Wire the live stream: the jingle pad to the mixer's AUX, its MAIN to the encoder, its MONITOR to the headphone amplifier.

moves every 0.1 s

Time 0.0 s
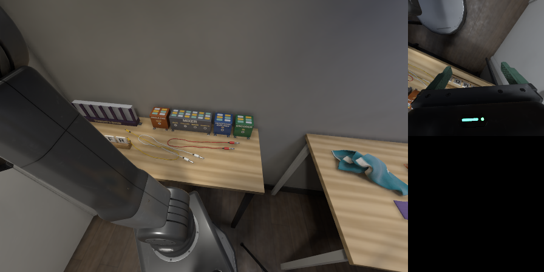C548 R365612301500600500411500455110e445511283

R501499500500500500497
R502501505
R504504512500498500487
R506509524500496499500
R508514537501495499477
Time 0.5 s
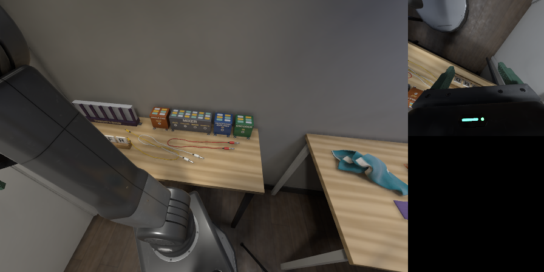C548 R366615308501600500412501452088e444511284

R509518547501494499500
R511519551501493499490
R511520552501492499500
R512520552501492498489
R511520553502493498500
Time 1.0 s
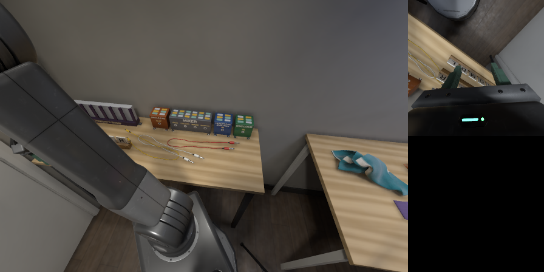C548 R371626335503600502420504440066e436515294

R511519553502493499490
R511519552502492499500
R511520552502492499490
R511520552502493499500
R511520551502493499489
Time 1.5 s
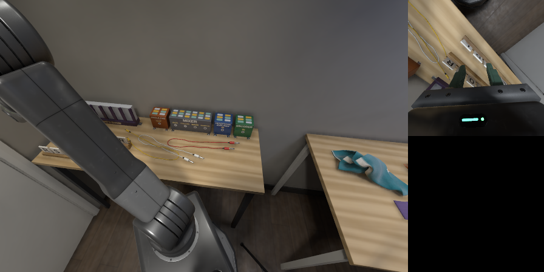C548 R376637364505600505429507430037e428522309

R511519551502493499500
R511519552502492499491
R511520552502492499500
R511521551502493499494
R510522550502493499500
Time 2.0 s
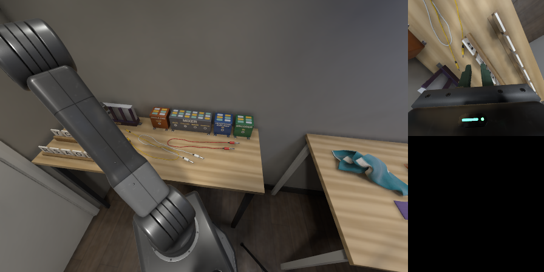C549 R381648391506599508439510421020e422532326

R510525548502492499500
R509528545502492499500
R509530541502493499500
R507526532502495499500
R505519521502496500497
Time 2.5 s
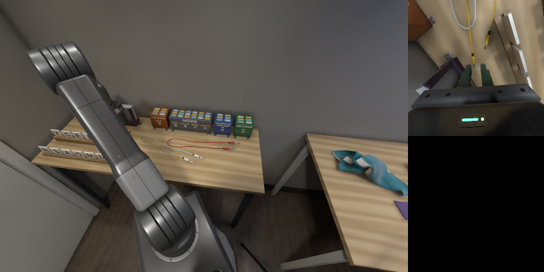C549 R385663412507599511450513415020e418547342

R502509510501498500497
R502503503
hold
R501499499
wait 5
R501498499
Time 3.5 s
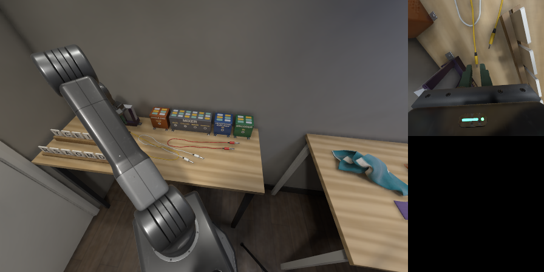C549 R385665414507599512451514414017e417549345

hold
hold
hold
R502507500
R503516501
R503526502501499500500
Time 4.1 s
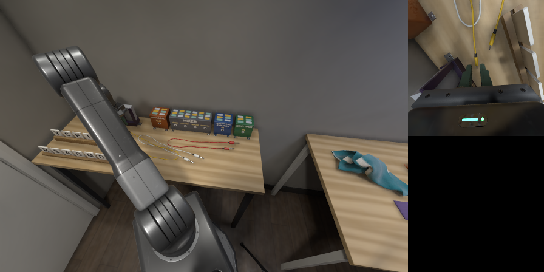C549 R386668415507599512451514414017e417551346

R503530502
R503526502
R502517502
R501508501
hold
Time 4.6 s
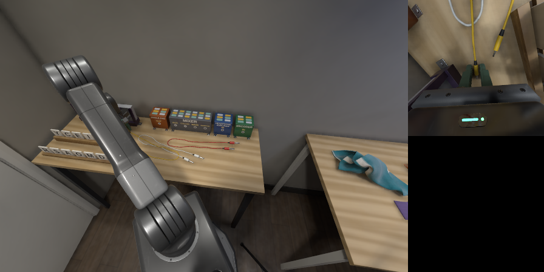C549 R386679416507599513452515414017e414558349

hold
R501499499500500501483
hold
R501499500500500500500
hold
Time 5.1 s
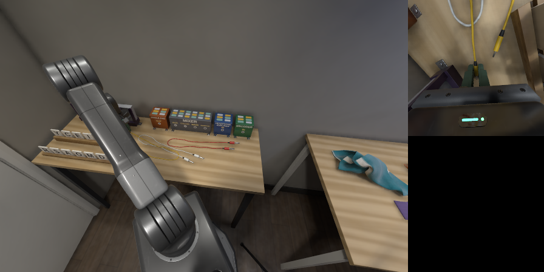C549 R386680416507599513451514414008e414557350

hold
hold
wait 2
R503492498
R508485497500502500500
R519477495500503500500
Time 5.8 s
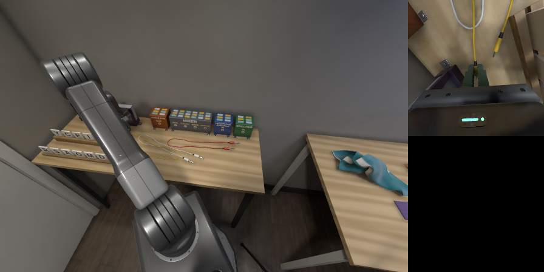C549 R389676415507599513450514415008e416555349

R531474492499503500500
R542479490499503500500
R549490488499503500500
R552497488499508501500
R549499488499516501500
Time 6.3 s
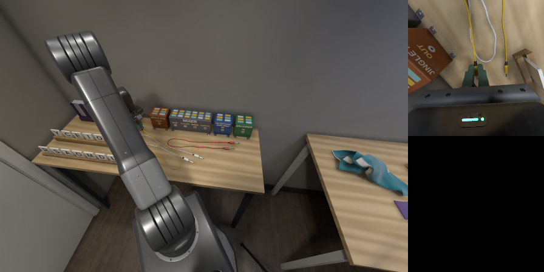C549 R412669410507599510441512420008e428542346

R539500491498523501500
R528500493497528502500
R518500496497531503500
R513500497498531503500
R510500499499531503500
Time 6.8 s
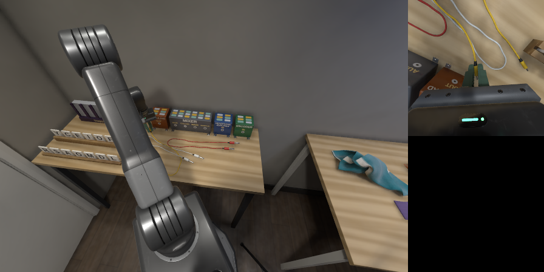C549 R424669408506600503408506461008e436540348

R510500499499531503500
R510500501499530503500
R509500503500528504500
R509501506500522503500
R508501507500514502500
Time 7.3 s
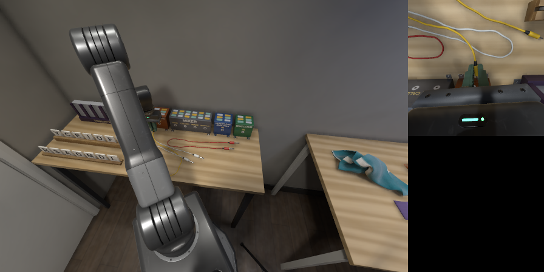C549 R429670410500600500400500509008e440540351

R505501505500506501500
hold
hold
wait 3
R499499499
R499499499500501500500
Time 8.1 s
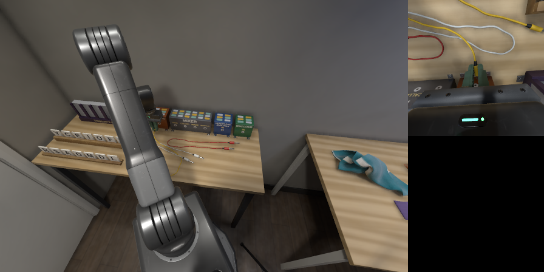C549 R429670411500600500401500512008e441541352

hold
hold
R502500502
R504501504
R506501505
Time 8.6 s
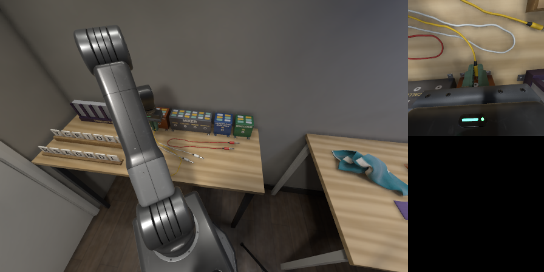C549 R430670412500600500401500513008e441541353

R505500505
R503499503
hold
hold
R501499502
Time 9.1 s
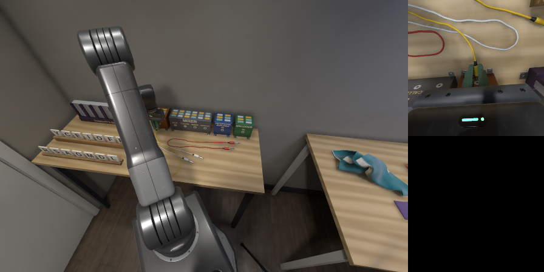C549 R431670413500600500401500512008e442542354

R502499505
R502499506
R502499507
R501499509
R502500512
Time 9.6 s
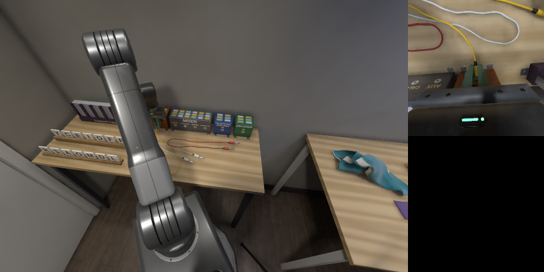C549 R432670417500600499401500512008e442543356

R502500511
R502500511
R502500511
hold
hold
R501500505
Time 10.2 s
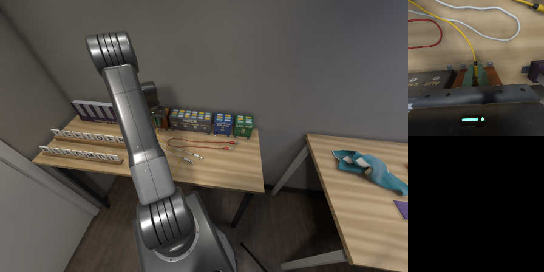C548 R432670420500600498401500512008e443545358

R501500502
R501500500
R500500498
hold
hold
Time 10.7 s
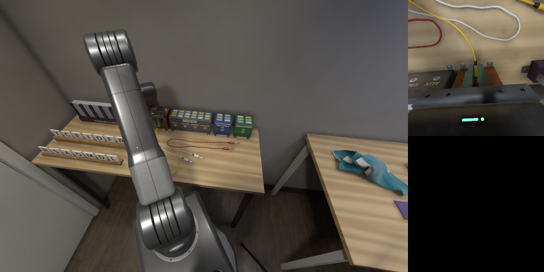C549 R432670419500600500401500512008e442544356

R501499498501500500513
hold
hold
hold
R500498500
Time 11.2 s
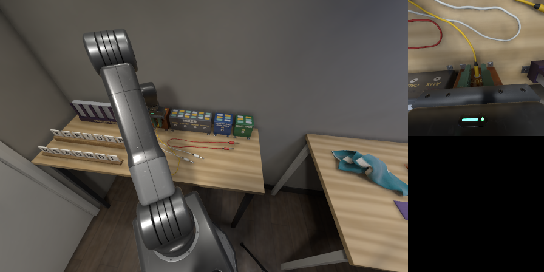C549 R432670418500600501401500512021e442544356

R500493499
R497487496500499500500
R486483488500494500500
R473484480500488500500
R460490479500478500500
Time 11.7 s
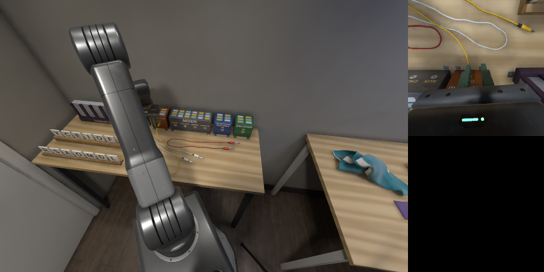C549 R424664413500600501400500500021e440539350

R452496482500469501500
R448499484499464502500
R449500484499464502500
R452502484499468501500
R456503485500474501500
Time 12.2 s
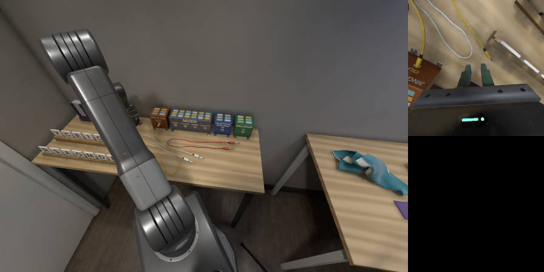C549 R398664404498600499419498442021e428541344

R468503488500483501500
R481502492500491501500
R492500496
R497499498500499500500
hold
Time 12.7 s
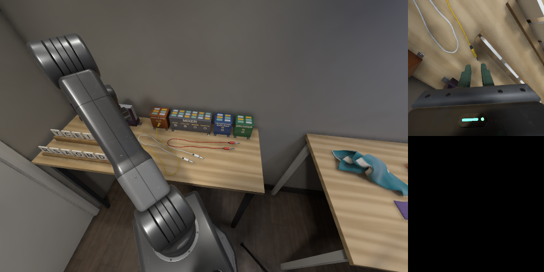C549 R390665401498600498427498432021e423543342

R501500500
hold
hold
R502499500
hold
hold
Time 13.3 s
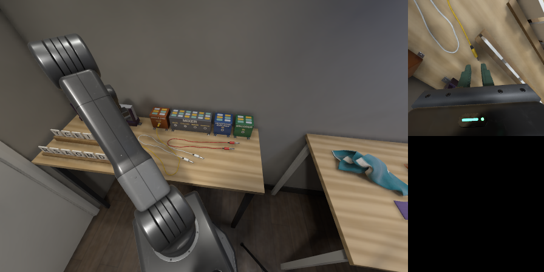C549 R390665402498600498427497432021e423543342

hold
R503503498500496500500
R504508497500490500496
R507515495499483500500
R508521493499478501494
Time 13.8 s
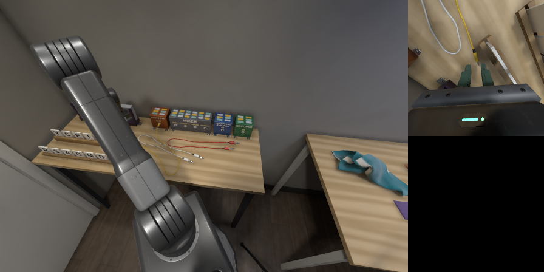C549 R392670400498600497440497420021e422544343

R507523493500480501500
R505522494501486500500
R503518496500493500500
R502513498500498500485
R501506500
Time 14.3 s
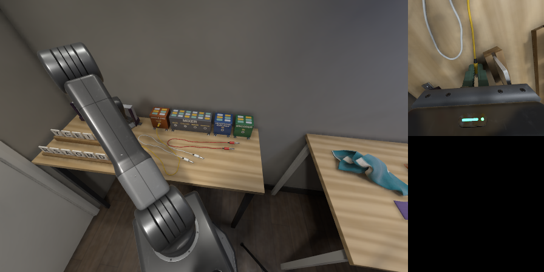C548 R394679399498600497455497411007e420549347

hold
R501505499
hold
hold
R501503499
R501498500500500500518
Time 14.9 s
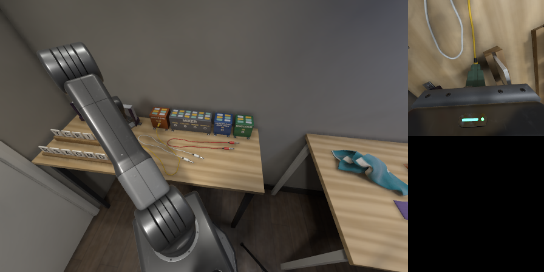C548 R394678399498600497455497411000e420548346

R502494500
R502491500
R501492499
hold
hold
hold
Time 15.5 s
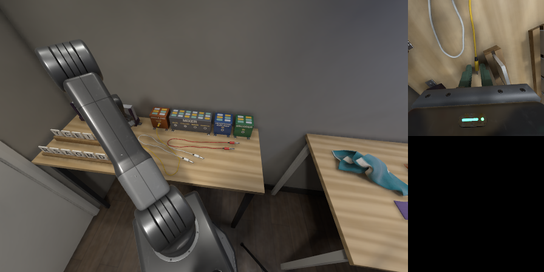C549 R394676399498600497455497411018e421547345

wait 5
R500499499
hold
hold
hold
R501504499
R501508499
R500510499499501500500
R500509499
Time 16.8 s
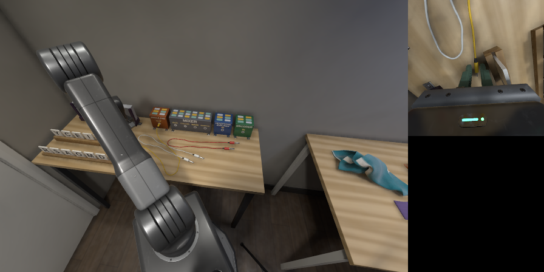C549 R394678399498600497455496411018e420548346

hold
R501501499
hold
R501500499500500500482
hold
hold
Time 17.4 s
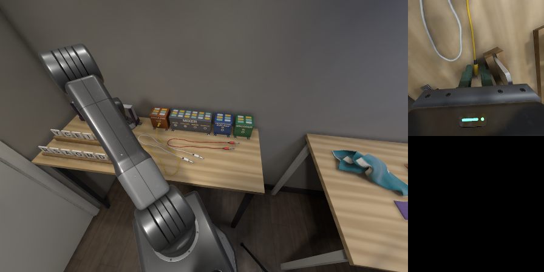C549 R394680398498600496454496411012e420550347

hold
hold
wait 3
R502491500
R504482499501501500500
R510469498501503500500
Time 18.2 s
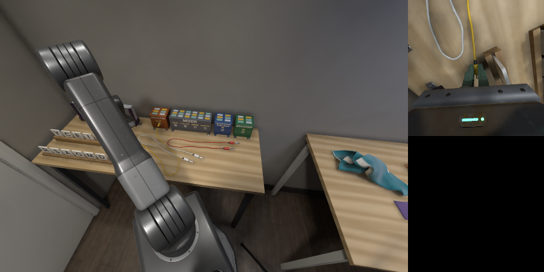C549 R395675398498600497453497412008e421547345

R518461497500504500500
R534467495500503500500
R547481495500504499500
R554493499500512499500
R554498505500522500500
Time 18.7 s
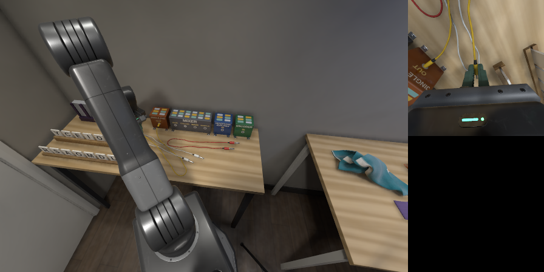C549 R416664398498600498441497420008e434535341

R551500509500528499500
R546500511501531499500
R542501512501532499500
R539500513501532499500
R537500513500532499500
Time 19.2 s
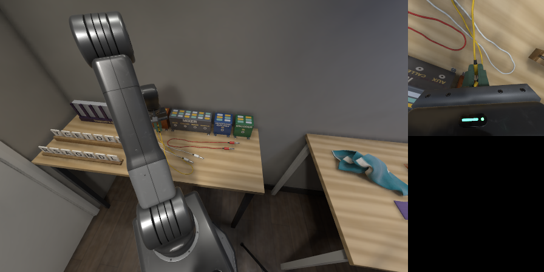C549 R439664405498600500406498465008e447533346

R537501513500532499500
R536505513500531498500
R533509512501528498500
R522513509501519499500
R510514504500509500500
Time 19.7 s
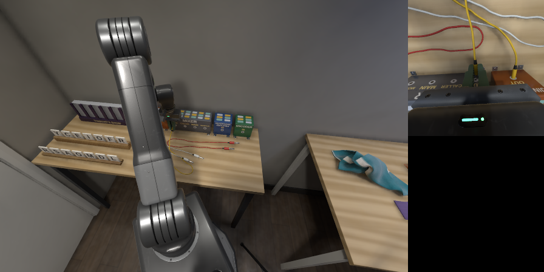C549 R455669411500600500401500511008e454537353

R503509501
hold
R500499499501500500500
hold
hold
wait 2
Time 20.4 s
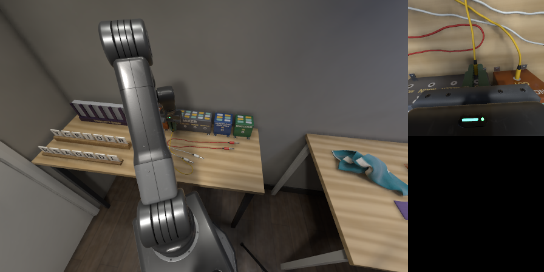C549 R455670411500600500401500512008e454538355

hold
R499500499
hold
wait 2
R502499501
R503500504
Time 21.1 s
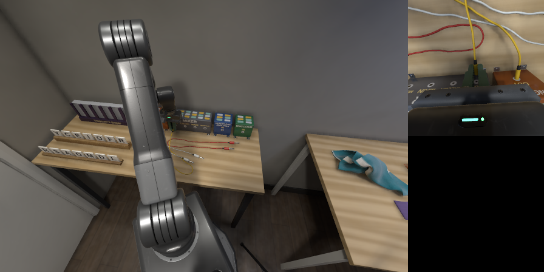C549 R455671412500600500401500512008e454538355

R502500506
R501499508
R501499509
R502499510
R502499511
